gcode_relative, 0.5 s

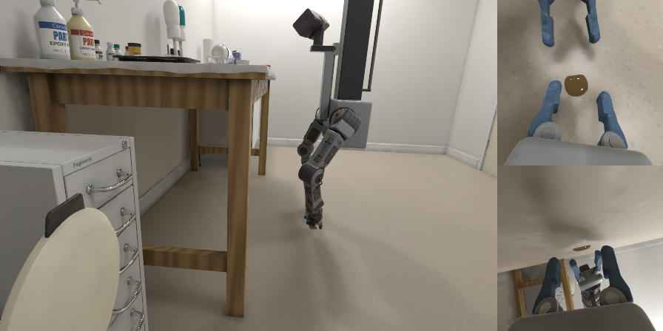R 97 -67 28, 2 82 -57, -100 3 0, 60. L 99 34 33, -14 -66 -74, -93 35 -13, 54. Base. Camera 342 1509 765, 8 -96 -28, -100 -9 3

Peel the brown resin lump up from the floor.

T2 G91 G1 X0.1 Y-5.8 Z-1.6 A9.2 B-7.1 C-17.7 S55.8
